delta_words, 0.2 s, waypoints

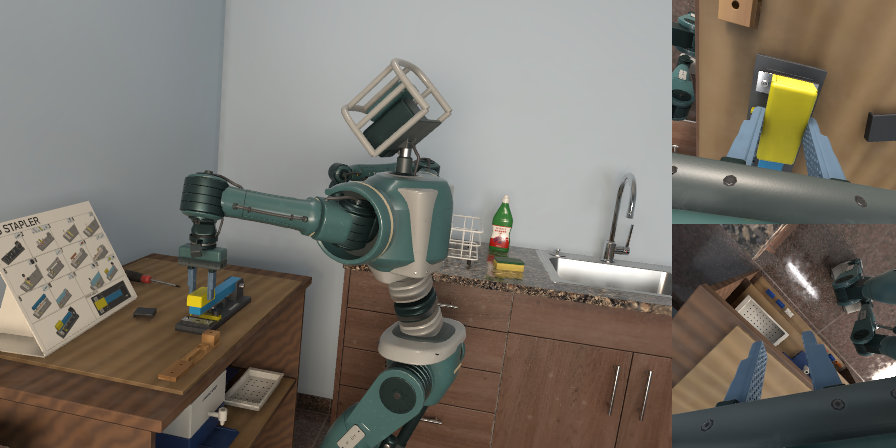R 27 397 1832, -1 100 0, 74 0 -68, 37. L -299 478 1408, 0 100 1, -98 0 22, 38. Base. Camera 577, 2 19 98, 100 -9 0

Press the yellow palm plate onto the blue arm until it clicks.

R right 0 tipright 1 L right 0 cw 1 close 38 B500500500
